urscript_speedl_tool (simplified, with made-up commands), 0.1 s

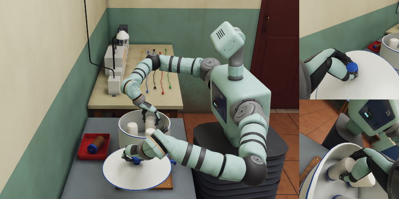R 8 823 1311, 0 100 1, 96 0 -30, 45, tips 12 11 104, 17 69 105, 4 69 106. L -44 714 895, 10 86 49, 98 0 -20, 26, tips 13 -19 104, 18 -57 106, 3 -58 105. Base. Camera 1081, 0 47 88, 100 0 0

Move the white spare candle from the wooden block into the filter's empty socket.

right: speedl(in_tool([-0.005, -0.001, -0.005, -0.02, -0.02, 2.01]), a=5)
right: rq_move(161)
right: set_thumb([0.000, 0.000, 0.000])
right: set_index([0.000, 0.000, 0.000])
right: set_middle([0.000, 0.000, 0.000])
left: speedl(in_tool([0.000, 0.000, 0.000, 0.00, 0.00, 0.00]), a=5)
left: rq_move(219)
left: set_thumb([0.000, 0.000, 0.000])
left: set_index([0.000, 0.000, 0.000])
left: set_middle([0.000, 0.000, 0.000])
set_base([0.000, 0.000, 0.00])
